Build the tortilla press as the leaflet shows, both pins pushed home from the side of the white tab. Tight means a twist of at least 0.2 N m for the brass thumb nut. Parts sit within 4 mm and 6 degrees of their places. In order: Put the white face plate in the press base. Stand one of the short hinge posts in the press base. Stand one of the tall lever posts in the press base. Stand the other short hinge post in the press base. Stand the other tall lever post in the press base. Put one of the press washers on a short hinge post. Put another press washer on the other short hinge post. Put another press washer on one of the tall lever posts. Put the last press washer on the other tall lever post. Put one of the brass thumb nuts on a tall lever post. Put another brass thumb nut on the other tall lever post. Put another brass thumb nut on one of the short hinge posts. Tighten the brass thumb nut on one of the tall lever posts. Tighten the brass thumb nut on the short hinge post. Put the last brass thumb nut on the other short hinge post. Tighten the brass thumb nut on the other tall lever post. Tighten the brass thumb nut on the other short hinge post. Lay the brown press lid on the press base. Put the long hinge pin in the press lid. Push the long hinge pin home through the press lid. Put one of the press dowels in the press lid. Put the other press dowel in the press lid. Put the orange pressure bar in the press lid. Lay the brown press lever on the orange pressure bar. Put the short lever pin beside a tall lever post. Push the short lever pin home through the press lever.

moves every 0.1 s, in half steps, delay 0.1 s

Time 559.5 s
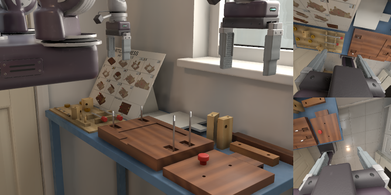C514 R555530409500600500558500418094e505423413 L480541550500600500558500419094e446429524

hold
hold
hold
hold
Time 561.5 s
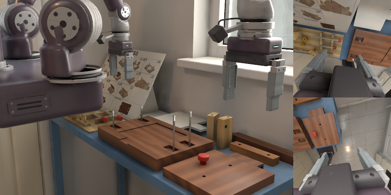C514 R555546408501600500558500418094e506440412 L480558550500600500558500419094e447446523

hold
hold
R495500513500494500500 L488504504500496500497
R490500531500486500495 L475510510500490500490
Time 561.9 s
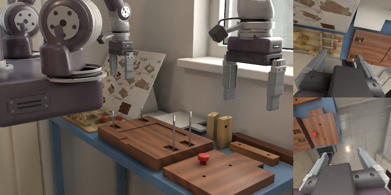C514 R555546409500600500559500419094e506440413 L479558551500600500559500419091e447446524

R487498557501474498500 L457518518500484500500
R482496581501464498495 L441528525500478500489
R476498602499454497500 L424536531500470500500
R472498618499448497495 L411542537500464500488
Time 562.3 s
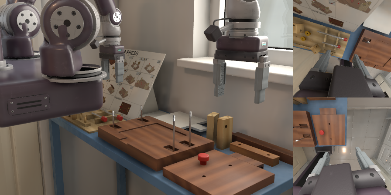C514 R552546426502600499578498437084e503439421 L467564556500600500572499430073e443448530

R469498625501444498500 L403546540500460500500
R471498626503442499495 L403546542502460501489
R474498625503442499500 L403546540502462501500
R474500625503444499494 L409544536501464503494
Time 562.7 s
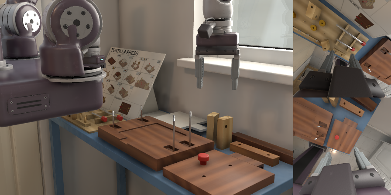C514 R545546454504600499597496476074e500440433 L447575565501600499589499455050e434453541

R473500627503444497500 L422544530501468503500
R474498625503444497495 L442542523501476503500
R474498625503442499500 L468534511502486501500
R474500625503442499495 L489526502
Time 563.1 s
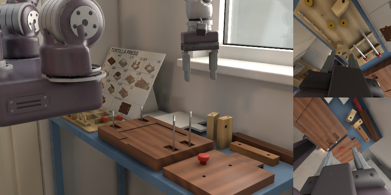C514 R539546482505600501598495519063e498443446 L434584570501600499596499472044e428461550

R476504626503444499500 L498514499
R482512621503446499500
R499542604503458499500
R518574582503472499500
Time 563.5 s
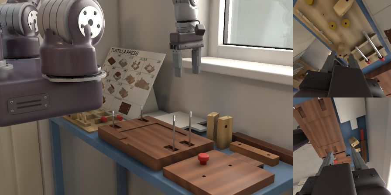C514 R536551508505600503584494554058e500453462 L434586570500600500596500472044e428462551

R536598557503486499500
R545610539503496499497
R548612531503500499497
R548612531
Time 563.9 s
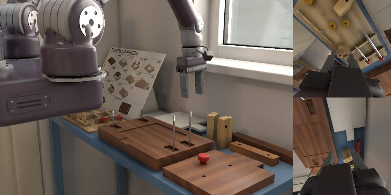C514 R545574519505600502580495559055e509475473 L434586570500600500596500472044e428462551

R543598527
R535582520
R525558514
R517536506
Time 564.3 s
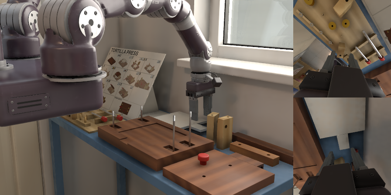C514 R552592525505600503580495559055e514496477 L434586571500600500596500472044e428462551

R510516502
R503504499 L499498497
R501498498503500499500
hold
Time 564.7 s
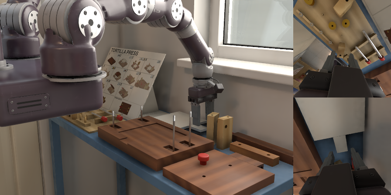C514 R553594525505600504580494559055e514499478 L434586570500600500596500472044e428462551

hold
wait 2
L500496496
R500498496
hold
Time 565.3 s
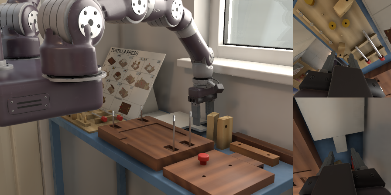C514 R554594525505600504580493559055e514499477 L434586570500600500596500472044e428462551

hold
hold
R496514500
R495530502
R497536503501502498500
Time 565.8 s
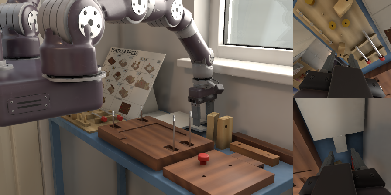C514 R553597525505600504580494559055e514502478 L434586570500600500596500472044e428462551

R497534501
R499520497
R501504498502500501500
hold
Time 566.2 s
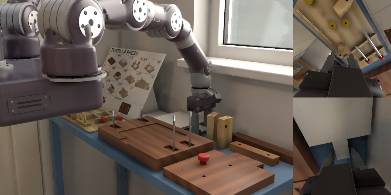C514 R553603526506600504581493558055e514507478 L434586570500600500596500472044e428462551

hold
hold
R499498497500500500460
R499498497500500500460
R499498497500500500460
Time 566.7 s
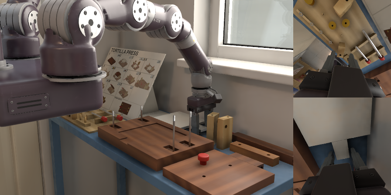C514 R553602526505600504581493558040e514507478 L434586570500600500596500472044e428462551

R499498497500500500490
R499498497500500500490
R499498497500500500490
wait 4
R500486496
R498472495
R493456495
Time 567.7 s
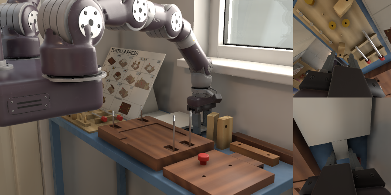C514 R553601526506600504581493559040e514504478 L434586570500600500596500472044e428462551

R486442491
R472428479502500501500
R458422469502504501500
R440426456499514502500
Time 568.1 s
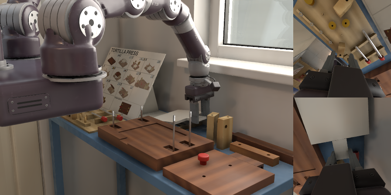C514 R549588524508600505582491557040e511485476 L434586570500600500596500472044e428462551

R417442443496524505500
R406464438496540505490
R406482438498556506490
R406494438499566504490
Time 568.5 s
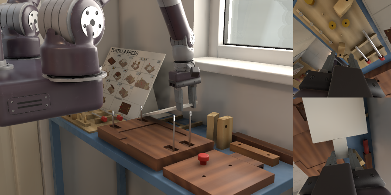C514 R532578512509600503594491532040e501467471 L434586570500600500596500472044e428462551

R405498440499568504490
R403498440499570504500
R402498437497570503500
R402500437497570503500
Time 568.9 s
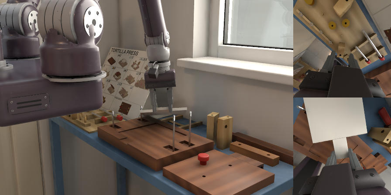C514 R511577500508600500597492479040e490459468 L434586570500600500596500472044e428462551

R404500438499570504500
R405500440499568504500e455482496 Le501500498
R411506442499566504500
R430524454499550502500
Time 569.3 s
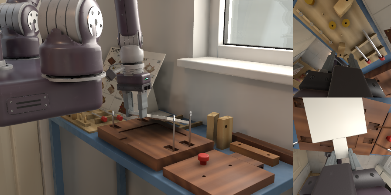C514 R491578487506600496573493432040e479455466 L434586570500600500596500472044e428462550

R456542470499530502500
R480542484497514503500
R495532492
R500518496
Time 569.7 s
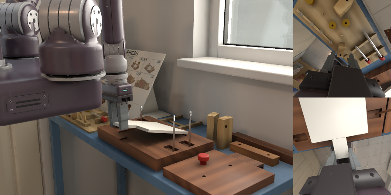C514 R482586482504600495558494419040e477462469 L434586570500600500596500472044e428462550

hold
R500500496
hold
hold
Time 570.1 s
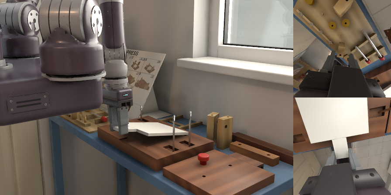C514 R483587482504600495558494419040e477463469 L434586570500600500596500472044e428462550

R499506497501500496500
R496512499507500492500
R494514498513500488500
R494514498516500487500
